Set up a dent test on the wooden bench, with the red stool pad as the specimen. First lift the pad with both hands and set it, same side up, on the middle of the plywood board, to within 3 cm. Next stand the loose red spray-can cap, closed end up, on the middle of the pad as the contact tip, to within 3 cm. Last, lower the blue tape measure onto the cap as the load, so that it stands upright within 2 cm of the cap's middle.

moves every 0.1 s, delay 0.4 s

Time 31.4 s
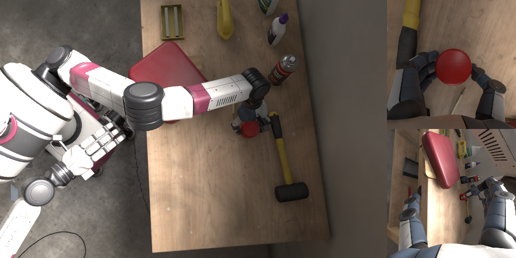C581 R437707277564541565548412508126t500425645i523574647m500574647r477574647e361672171 L551743291513591462405500467063t500544645i523468647m500463647r477469646e470668292

Lt500486499i500506499m500506499r500504499
Lt500485498i500507498m500507499r500506498
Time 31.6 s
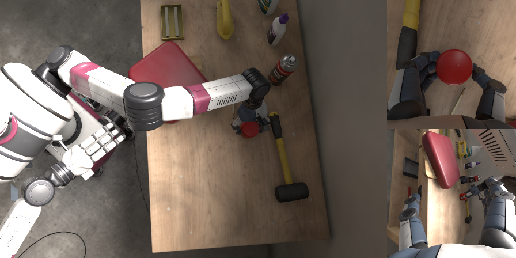C581 R437707277564541565548412508126t500425645i523574647m500574647r477574647e361672171 L551743291513591462405500467064t500545645i523470647m500463647r477471647e470668292

Lt500486498i500508498m500507499r500508498
L500497500t500486498i500509498m500508499
L500491500r500508499
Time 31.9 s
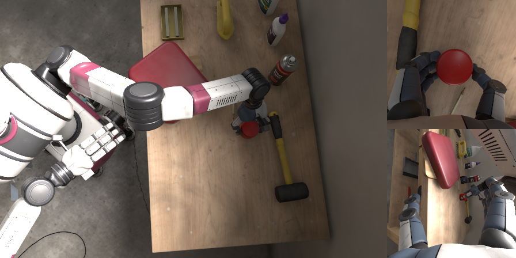C581 R437707277564541565548412508126t500425645i523574647m500574647r477574647e361672171 L551743291513591462405500467063t500544645i523470647m500464647r477472647e470668292

L499483501
L497475502500502500500
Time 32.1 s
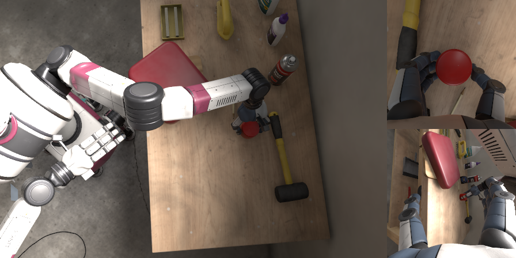C581 R437707277564541565548412508126t500425645i523574647m500574647r477574647e361672171 L551743291513591462405500467060t500542645i523471647m500465646r477472646e470668292

L491469505500504500500
L481465511500505500500e486478501
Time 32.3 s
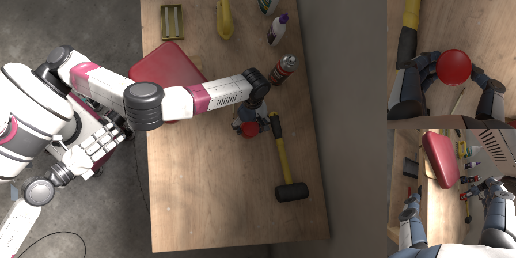C581 R437707277564541565548412508126t500425645i523574647m500574647r477574647e361672171 L551743291513591462405500467058t500541645i523471646m500466646r477473646e470668292

L471466517500505500500
L464470522500505500500
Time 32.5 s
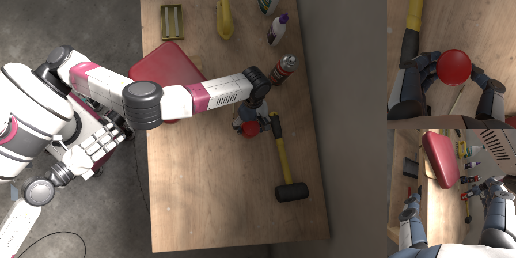C581 R437707277564541565548412508126t500425645i523574647m500574647r477574647e361672171 L551740291513591462405500467057t500541645i523472646m500466646r477474646e470666292

L459478525500505500500
L456486527500505501500e476476500
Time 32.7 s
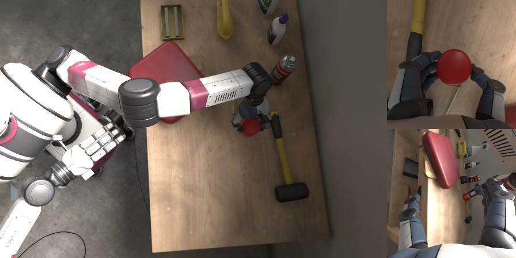C581 R437707277564541565548412508126t500425645i523574647m500574647r477574647e361672171 L550733292512591461405500470057t500541645i523472646m500467646r477474646e468662293

L453493528500505501500e478485493
L453497529501505501500e483495487
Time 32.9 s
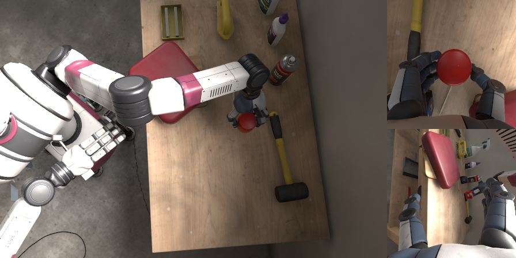C581 R437707277564541565548412508126t500425645i523574647m500574647r477574647e361672171 L544726295511591461404500473057t500541645i523472646m500467646r477474646e464657293

L453500529501505501500e487500486
L453501528500506501500e489501487
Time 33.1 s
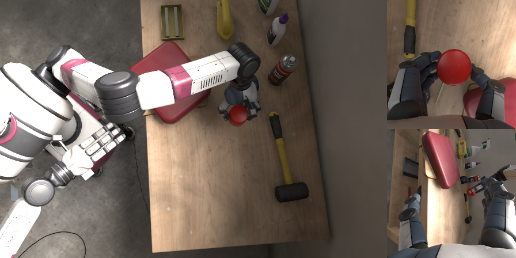C581 R437707277564541565548412508126t500425645i523574647m500574647r477574647e361672171 L536721300510591460403501476057t500541645i523472646m500467646r477474646e458650293

L453500528500506501500e492502489
L453500529501505501500e491497495
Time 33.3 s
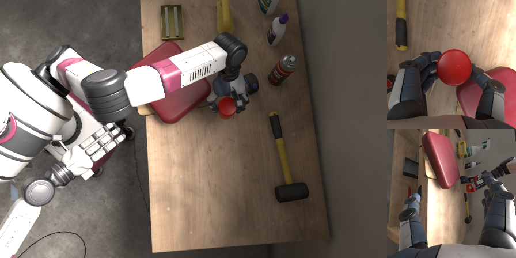C581 R437707277564541565548412508126t500425645i523574647m500574647r477574647e361671171 L526719306509591460402501480057t500541645i523472646m500467646r477474646e453647292

L453501529501505501500e496500497
L453501528500504501500e496498499
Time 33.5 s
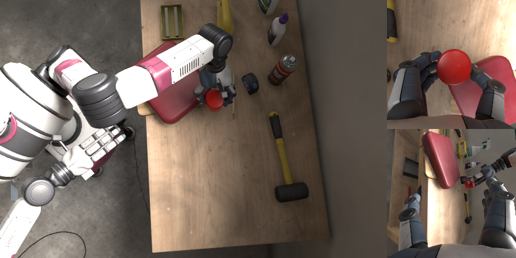C581 R437708277564541565548412508126t500425645i523574647m500574647r477574647e362672171 L516719312507591460401501483057t500541645i523472646m500467646r477474646e450646289

L456504527500503501500e500499501
L461509524e506504500
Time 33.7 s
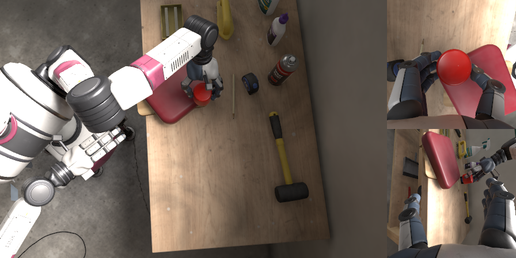C581 R437707277564541565548412508126t500425645i523574647m500574647r477574647e361671171 L506719317506591459401501487057t500541645i523472646m500467646r477474646e448646287

L471515518e511508500
L485521509
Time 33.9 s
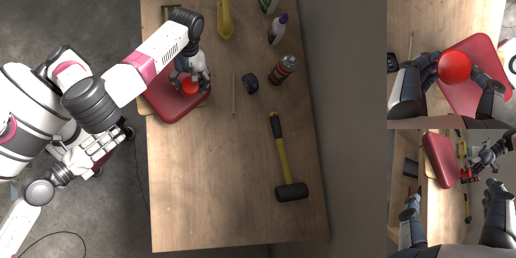C581 R437707277564541565548412508126t500425645i523574647m500574647r477574647e361672171 L497719323505591459400501490057t500541645i523472646m500467646r477474646e446645287

L494521504
L498515502
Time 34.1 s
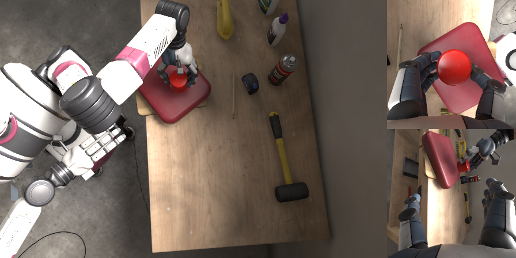C581 R437707277564541565548412508126t500425645i523574647m500574647r477574647e361672171 L487719329504591459400501492057t500541645i523472646m500467646r477474646e446645287

L500508500501500501500
L501503500
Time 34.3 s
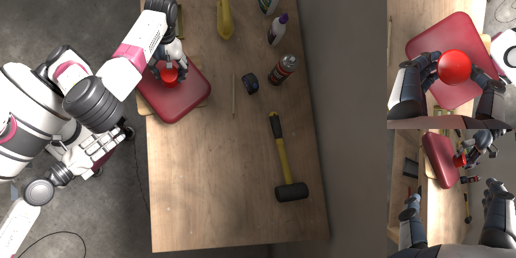C581 R437707277564541565548412508126t500425645i523574647m500574647r477574647e361672171 L481722332504591459400501492057t500541645i523472646m500467646r477474646e448646287

L500501500
hold
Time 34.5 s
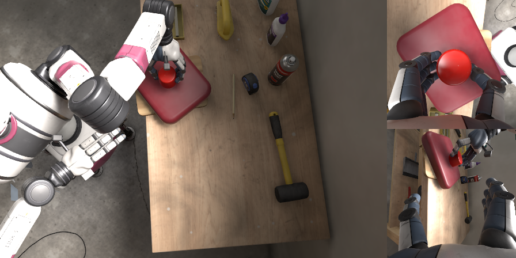C581 R437707277564541565548412508126t500425645i523574647m500574647r477574647e361672171 L479727333504591459400501493057t500541645i523472646m500467646r477474646e450647287

hold
Lt500490499i500506499m500505499r500505499
